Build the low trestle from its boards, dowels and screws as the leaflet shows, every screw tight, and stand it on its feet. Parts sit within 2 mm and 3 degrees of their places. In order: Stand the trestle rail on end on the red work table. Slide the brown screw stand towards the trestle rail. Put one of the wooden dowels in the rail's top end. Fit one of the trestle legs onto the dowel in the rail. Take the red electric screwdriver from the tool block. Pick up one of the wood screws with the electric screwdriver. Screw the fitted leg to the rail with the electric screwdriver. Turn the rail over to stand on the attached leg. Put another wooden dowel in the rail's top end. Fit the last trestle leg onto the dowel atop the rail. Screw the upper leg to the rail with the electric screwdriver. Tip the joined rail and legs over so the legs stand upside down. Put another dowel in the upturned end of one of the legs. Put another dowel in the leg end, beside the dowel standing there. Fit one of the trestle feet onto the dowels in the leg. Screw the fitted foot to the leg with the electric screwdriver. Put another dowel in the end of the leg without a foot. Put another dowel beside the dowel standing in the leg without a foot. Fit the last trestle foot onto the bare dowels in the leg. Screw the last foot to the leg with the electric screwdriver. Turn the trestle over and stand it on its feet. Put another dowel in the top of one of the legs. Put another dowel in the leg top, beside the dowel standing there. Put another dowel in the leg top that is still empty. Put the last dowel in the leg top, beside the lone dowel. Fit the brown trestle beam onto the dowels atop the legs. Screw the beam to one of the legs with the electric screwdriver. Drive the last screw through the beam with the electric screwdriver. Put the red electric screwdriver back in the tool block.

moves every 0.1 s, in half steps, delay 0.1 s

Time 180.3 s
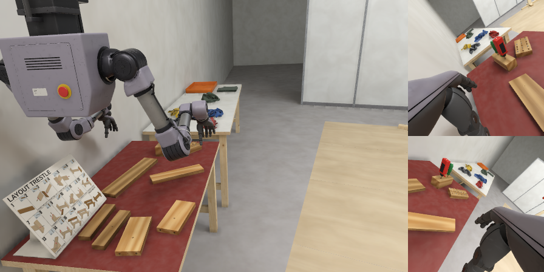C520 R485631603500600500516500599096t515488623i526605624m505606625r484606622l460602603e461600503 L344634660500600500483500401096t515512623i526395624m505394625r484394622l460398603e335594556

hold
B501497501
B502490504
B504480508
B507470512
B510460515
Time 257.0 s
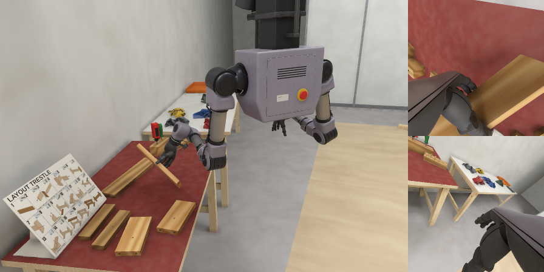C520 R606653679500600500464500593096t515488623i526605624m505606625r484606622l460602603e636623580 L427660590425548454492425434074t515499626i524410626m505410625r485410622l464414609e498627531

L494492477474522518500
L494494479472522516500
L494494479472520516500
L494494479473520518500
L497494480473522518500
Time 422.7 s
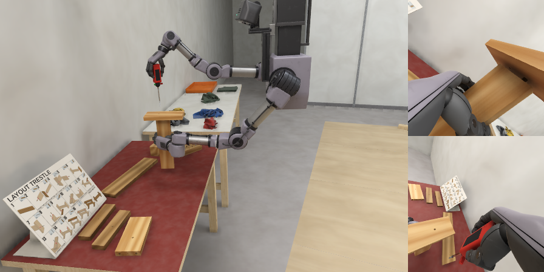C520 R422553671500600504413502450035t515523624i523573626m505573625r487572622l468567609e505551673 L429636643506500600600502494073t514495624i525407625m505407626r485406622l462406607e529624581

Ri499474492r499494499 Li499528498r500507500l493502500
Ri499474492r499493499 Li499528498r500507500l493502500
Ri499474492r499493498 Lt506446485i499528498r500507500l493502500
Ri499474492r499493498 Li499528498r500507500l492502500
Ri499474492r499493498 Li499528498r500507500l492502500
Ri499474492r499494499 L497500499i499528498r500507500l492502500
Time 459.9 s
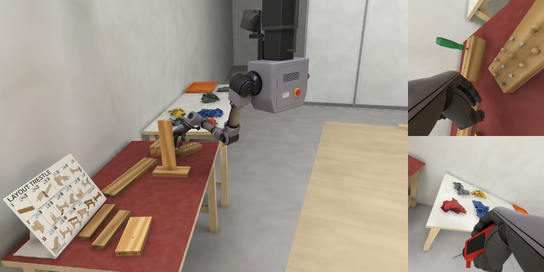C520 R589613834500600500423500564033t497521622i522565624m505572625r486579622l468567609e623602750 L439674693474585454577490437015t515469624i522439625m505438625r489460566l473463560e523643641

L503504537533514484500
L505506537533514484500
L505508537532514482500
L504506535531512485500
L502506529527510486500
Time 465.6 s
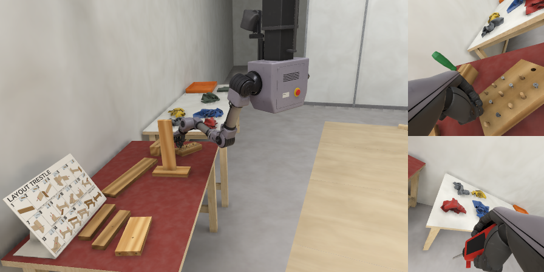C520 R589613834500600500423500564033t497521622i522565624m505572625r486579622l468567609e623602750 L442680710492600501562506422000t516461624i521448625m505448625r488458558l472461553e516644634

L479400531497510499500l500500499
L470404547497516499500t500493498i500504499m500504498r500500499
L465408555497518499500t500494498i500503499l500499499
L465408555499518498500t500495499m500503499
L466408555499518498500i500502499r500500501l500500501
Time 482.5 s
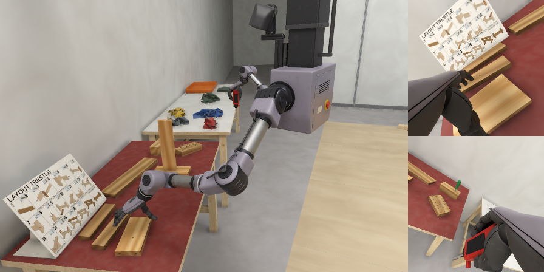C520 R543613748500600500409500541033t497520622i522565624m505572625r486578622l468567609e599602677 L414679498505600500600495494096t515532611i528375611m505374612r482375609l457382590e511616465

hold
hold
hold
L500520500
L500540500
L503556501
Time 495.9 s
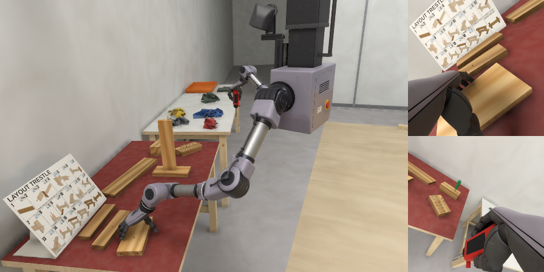C520 R543613748500600500409500541033t497520622i522565624m505572625r486578622l468567609e599602677 L415693497505600500600495494096t515523617i528380614m505381617r483385617l460397603e513625473

Lt500495502i500498499
Lt500496502r500499499l501503502
Lt500498501l501504502
Lt500498501
Lt500496502l501503501
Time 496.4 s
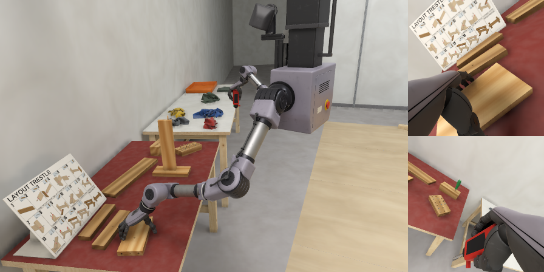C520 R543613748500600500409500541033t497520622i522565624m505572625r486578622l468567609e599602677 L415693497506600500600494494096t515518620i528378613m505381617r483384616l462404606e513625473

Lt500499500l501504502
Lt500498501l500502501
Lt500498501l501502501
Ll501503501
Lt500498501l501504502
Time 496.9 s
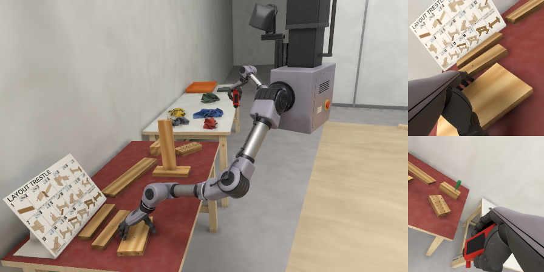C520 R543613748500600500409500541033t497520622i522565624m505572625r486578622l468567609e599602677 L415693497505600500600495494096t515515621i528378613m505381617r483384616l462407607e513625473

Lt500498501
Lt500498501
Ll501504501
Lt500498501l501504500
Lt500497501l501504500
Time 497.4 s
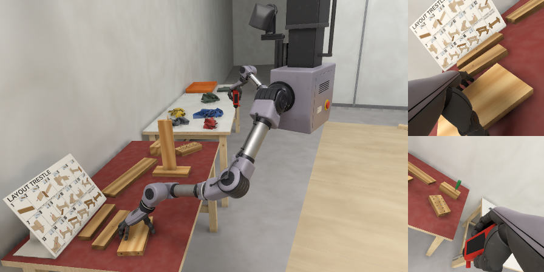C520 R543613748500600500409500541033t497520622i522565624m505572625r486578622l468567609e599602677 L415693497505600499600495494096t515512623i528378613m505381617r483385616l464413610e513625473

Ll500502499
hold
Ll500501499
Ll501504500
Ll501506500
Ll501506500
Ll501506500
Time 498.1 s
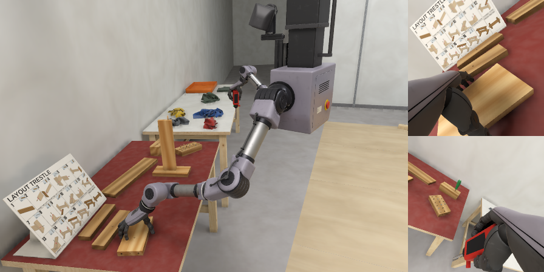C520 R543613748500600500409499541033t497520622i522565624m505572625r486578622l468567609e599602677 L415693497505600499600495494096t516509624i528378613m505381617r483385616l465419609e513625473

Lt500498500i500503501m500501500r500501500l494471489
Lt500481503i500510505m500506502r500503501
Lt501462502i499517507m500510503r500504502
Lt502454498i499520507m500512503r500506502
Lt502462496i499518505r500505502
Li499518505m500510502
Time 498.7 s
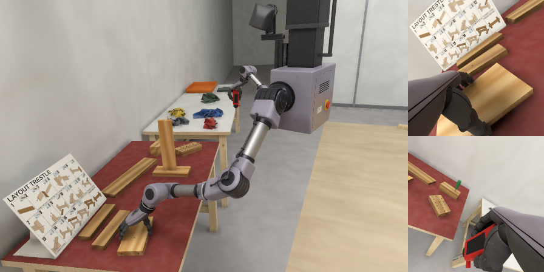C520 R543613748500600500409500541033t497520622i522565624m505572625r486578622l468567609e599602677 L415693497506600500600494494094t515494626i527385617m505385619r483386617l459390598e513625473

Li499518505r500506502
Li499518505r500505502
Li499518505
Li499518505
Lt502458496i499525508m500516505r500507502l501503502
L498494501i499525508l501505503
L498476501
L499452504t503456495i499523506m500514503r500505502
L495424517500506500500t504455495i499522506
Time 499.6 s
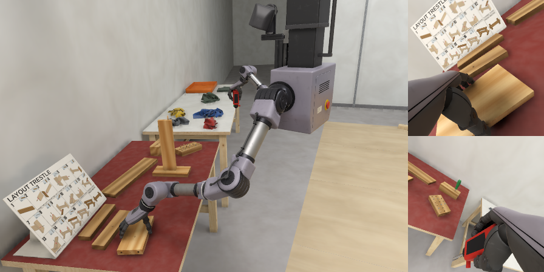C520 R543613748500600500409500541033t497520622i522565624m505572625r486578622l468567609e599602677 L415690498506600500600494494094t514496627i527387619m505387621r483387617l460395601e513624472

L492412537499514498500
L488420566501524496500
L483432589502532495500t505455495i499523506r500506502
L485440599502534495500
L485438601501536497500
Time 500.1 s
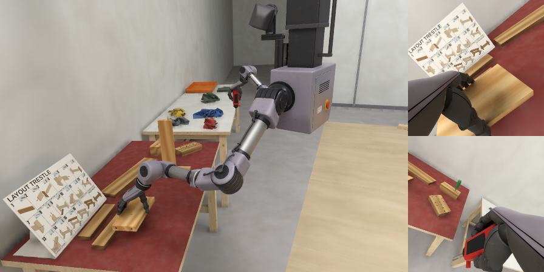C520 R543613748500600500409500541033t497520622i522565624m505572625r486578622l468567609e599602677 L413672512508600499597492476094t515495627i527386619m505386621r483387618l460395601e508618470

L486438598501536497500
L486438598501536497500i499523506r500507502
L489436600503536497500
L490436597503536497500
L491436594503534497500
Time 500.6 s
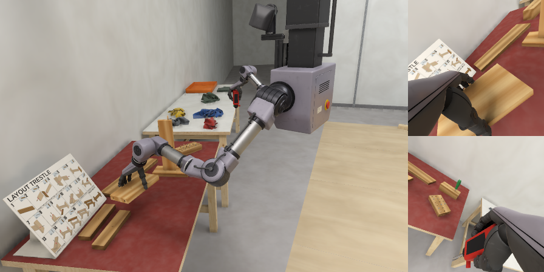C520 R543613748500600500409500541033t497520622i522565624m505572625r486578622l468567609e599602677 L410656537510599498584490447094t515495627i527386619m505386621r483387618l460395601e498622489

L492434596503536497500
L495432598503536497500
L496432595501536497500
L498432594501534497500
L500432596504534499500
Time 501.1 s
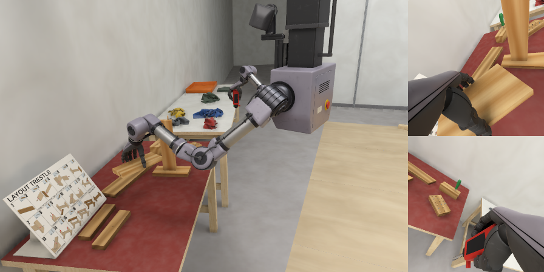C520 R543613748500600500409500541033t497520622i522565624m505572625r486578622l468567609e599602677 L409639562512599496562489422094t515496627i527386619m505386621r483387618l460395601e488618514

L502434593504534499500i499522506m500513502r499507502
L503432592504534499500
L505432592504532499500i499522506r499507502
L510432592503532501500i499522506r499507502
L516434592503532501500i499522506r499507502
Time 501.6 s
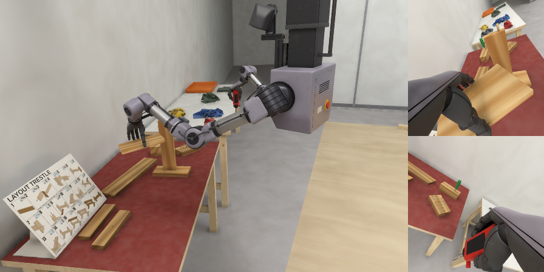C520 R543613748500600500409500541033t497520622i522565624m505572625r486578622l468567609e599602677 L410622586512599495536491407094t515495627i527386619m505386621r483387618l460395601e481604539

L521434593503532501500i499522506r499507502
L526436590503532501500i499522506r499507502
L531440593503530503500i499522506r499507502
Rt514545484i499480492m501485495 L539446592502530506500i499522506r499507502
L548452591502528506500i499522506r499507503
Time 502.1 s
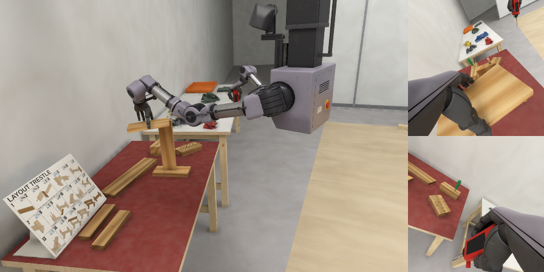C520 R543613748500600500409500541033t497520622i522565624m505572625r486578622l468567609e599602677 L416606610509599494508493401094t515495627i527386619m505386621r483387618l460395601e480584558

L555460595503528508500i499522506r499507503
L558470590503526508500i499522506r499508503
L559482581501524508500i499522506r499509503
L550488567500518506500i499522506r499509503
L536496547501512504500i499522506r499509503
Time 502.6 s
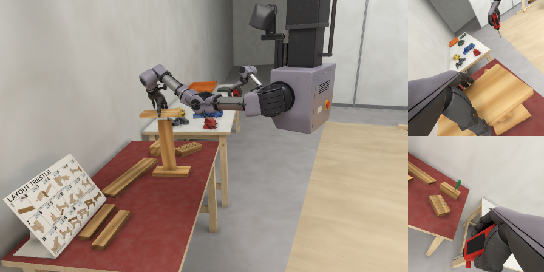C520 R543613748500600500409500541033t496521622i522564624m505572625r486578622l468567609e599602677 L430598632501600493485494401095t516496627i527386619m505386621r483387618l460395601e487574572

L521496529503508503500i499522506r499509503
L509498512501504502500t504455494i499522505r499509503
L501498504i499522505r499509503
Li499522505r499510503
Li499522506r499510503
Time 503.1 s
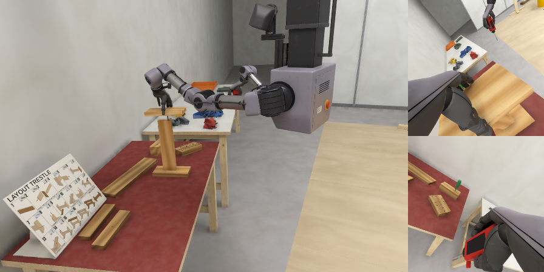C520 R543613748500600500409500541033t496521622i522564624m505572625r486578622l468567609e599602677 L434598637499600494480494402094t517495627i527386618m505386621r483388619l460395601e491573576

Li499522506r499510503
Lt502455494i499522506r499510503
Li499522506r499510503
Li499522506m500512501r499510503
L500498500i499522506r499510503
L499500498501502502500i499522506r499510503
L501502497502504506500i500522506r499510503
L501508497i500522506r499510503
L500512500t502455494i500522506r499509503
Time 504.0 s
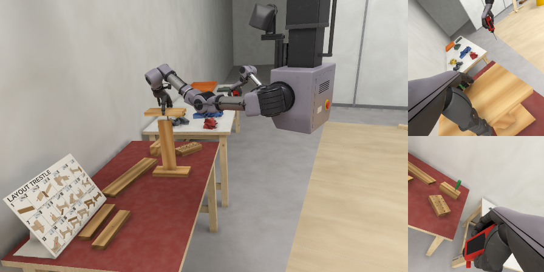C520 R543613748500600500409500541033t496521622i522564624m505572625r486578622l468567609e599602677 L434599637496600495479494402094t516495627i527386618m505386620r483387619l460395601e491575576

L499510503i500522506r499509503
L499506503i500522506r499510503
L501506502t502455494i500522506r499510503
L500506500i500522506r499510503
L500506500i500522506r499510503
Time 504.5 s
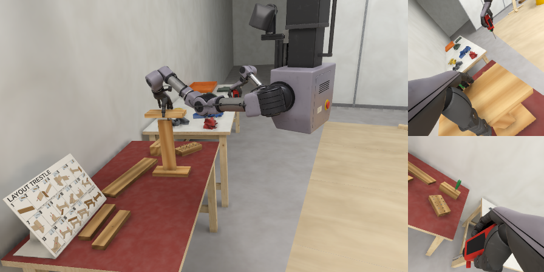C520 R543613748500600500409500541033t496521622i522564624m505572625r486578622l468567609e599602677 L434601637496600495479494402094t516495627i527385618m505386620r483387619l460395601e491577575

L500506500i500522506r499510503
L500508500i500522506r499510503
L500510500i500522506r499510503
Li500523506r499510503
L500508500i500523506r499510503
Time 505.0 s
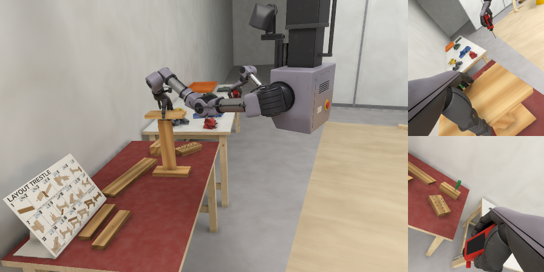C520 R543613748500600500409500541033t496521622i522564624m505572625r486578622l468567609e599602677 L434603637496600495479494402094t516495627i527385618m505386620r483387619l460395601e491579575

Li500522506r499510503
L500506500i500522506r499510503
L500506500i500522506r499510503
L500512500i500523506r499510503
L500516500i500523506r499510503
Rt516545484m501485495r500493498 L500518500i500523506r499510503
L500520500i500522506r499510503
L500524500i500522506r499509503
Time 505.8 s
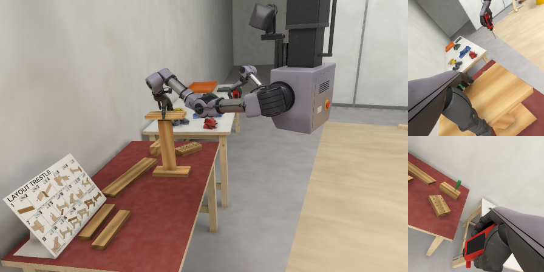C520 R543613748500600500409500541033t496521622i522565624m505572625r486578622l468567609e599602677 L434604637496600495479495402094t516495627i527385618m505386620r483387619l460395601e492580575

L500526500i500523506r499509503
L500526500i500523506r499509503
L499526498i500523506r499509503
L499526498i500523506r499509503
Lt502456494i499524506m500515503
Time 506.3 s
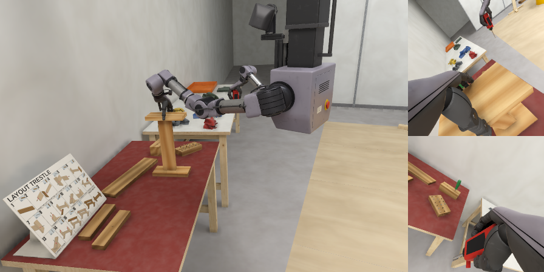C520 R543613748500600500409499541033t497520622i522565624m505572625r486578621l468567609e599602677 L434606637496600496478495402094t516495627i527385618m505386620r483387619l460395601e492581575

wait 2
L501516497
L501512497
L499508498
L499506498t501466498i499518505m500511502r500506502
L499504498t500489501i500506502m500504501r500502501
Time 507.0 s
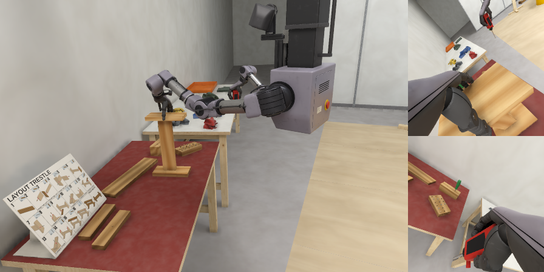C520 R543613748500600500409499541033t497520622i522565624m505572625r486578621l468567609e599602677 L434606637496600496478495402094t516496627i527386618m505387620r483388619l460395601e492581575

Lt500501500i500499500m500499500r500499500
Rt515545483r500494499 L500504500m500499499l500499499
Li500499499m500499499r500499499l500498499
Lt500499500m500499499r500499499
Lt500501500i500498498m500497498r500497497l499497498
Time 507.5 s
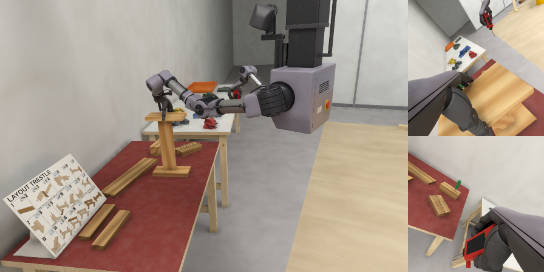C520 R543613748500600500409500541033t497521622i522565624m505572625r486579621l468567609e599602677 L434606637496600495479494402096t516499626i527384617m505385619r483386618l459393600e492581575

Lt500512497i501492494m500493495r499494496l499494496
Lt500524491i502487490m500490493r499492494l498492493
Lt499526489i502487489m500489491r499492493l498491491
Lt500520489i501492493m500491492r499493493l498493493
Lt500511493m500495496r500496497
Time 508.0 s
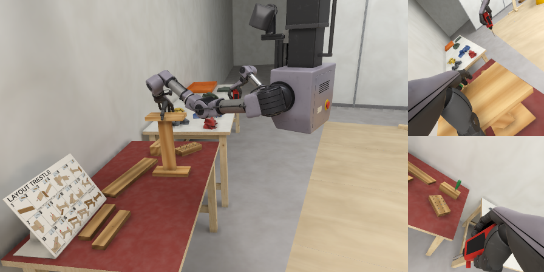C520 R543613748500600500409500541033t497521622i522565624m505572625r486579621l468567609e599602677 L434606637496600495479494402096t515523618i529370606m505372610r482376610l457385593e492581575

Lm500499500r500499499l499497497
Li500500501m500501502r500501501
L500498500t500503497i500501502m500502502
Li500502502m500503502
Li500503502m500503502
Li500503502m500503502
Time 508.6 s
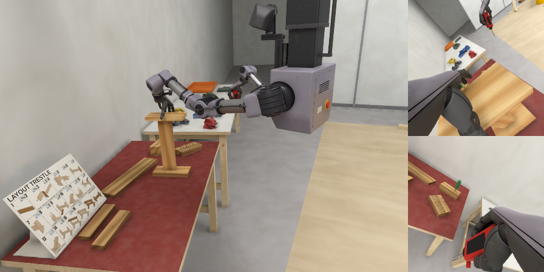C520 R543613748500600500409500541033t497521622i522565624m505572625r486579621l468567609e599602677 L434606637496600495479494402096t515532611i529369606m505371610r482375609l456381589e492581575

Li500503503m500502502
Li500503503
Li500503503
L501496502i500503502
L501480502
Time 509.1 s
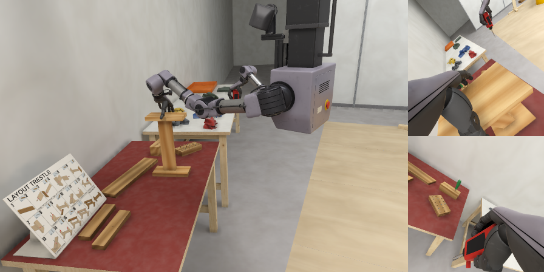C520 R543613748500600500409500541033t497521622i522565624m505572625r486579621l468567609e599602677 L434606637496600495479494402096t515532611i528373610m505374612r482375609l456381589e492581575

L500460500
L498444501
L498438501
L500450500
L500468500
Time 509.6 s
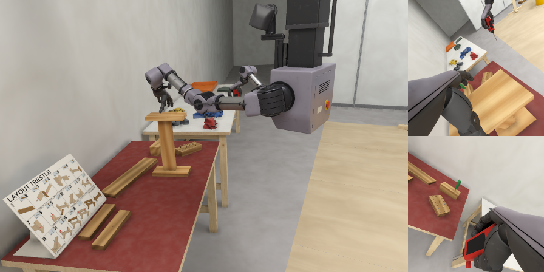C520 R543613748500600500409500541033t497521622i522565624m505572625r486579621l468567609e599602677 L434596637496600495479494402096t515532611i528375611m505374612r482375609l456381589e491574576

L500486500
hold
hold
B501499501
B505493510
